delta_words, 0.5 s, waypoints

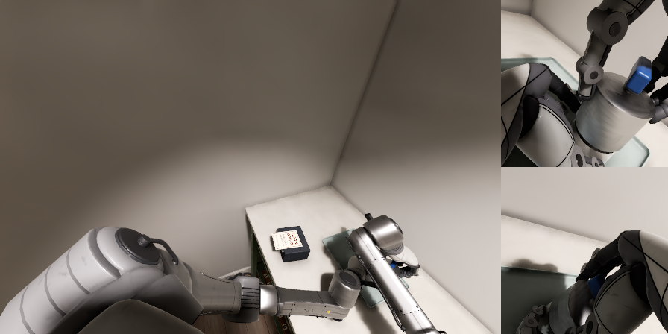R 508 657 287, 0 100 0, 98 0 -22, 53, tips 12 13 134, 25 78 135, 7 85 135, -11 80 131. L 494 722 285, 83 54 -13, -16 0 -99, 34, tips 13 -15 134, 18 -81 135, 7 -48 68, -11 -46 60. Base. Camera 751, 0 59 81, 100 0 0

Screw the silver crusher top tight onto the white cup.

R right 0 tipaway 0 open 10t499494500i500508500m500506500r500507500 L up 1 tipaway 0 close 15t499463491i503534490m500500500r500501500 B500500500
